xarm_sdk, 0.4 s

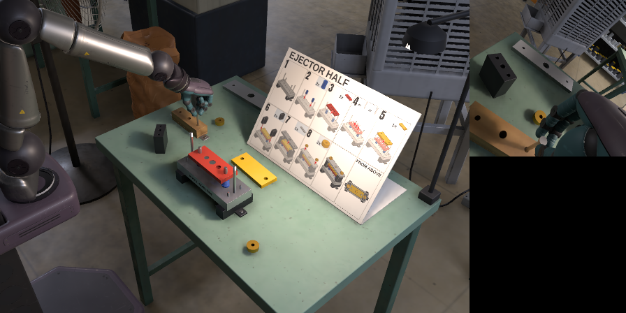R 545 -81 83, 5 1 -100, 100 0 5, 3, tips 15 36 124, 24 56 126, 6 51 125, -10 40 61, -21 40 55. Base. Camera -164 -1069 918, 50 58 -64, 76 -65 0
arm.set_servo_cartesian([545.1, -81.3, 82.7, 177.1, -0.3, 90.3])
arm.set_gripper_position(27)
arm.move_thumb(14.9, 35.6, 124.3)
arm.move_index(23.6, 55.9, 125.7)
arm.move_middle(6.0, 51.4, 125.0)
arm.move_ring(-9.8, 39.6, 60.6)
arm.move_little(-21.4, 39.7, 54.6)
base.move(0.0, 0.0, 0.0)

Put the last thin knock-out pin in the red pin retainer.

arm.set_servo_cartesian([529.5, -112.0, 135.3, 177.0, 0.0, 87.7])
arm.set_gripper_position(0)
arm.move_thumb(15.3, 41.8, 121.8)
arm.move_index(22.5, 51.1, 124.1)
arm.move_middle(5.9, 49.4, 124.0)
arm.move_ring(-9.8, 40.6, 58.2)
arm.move_little(-21.4, 40.7, 53.0)
base.move(-0.1, -0.2, 0.0)
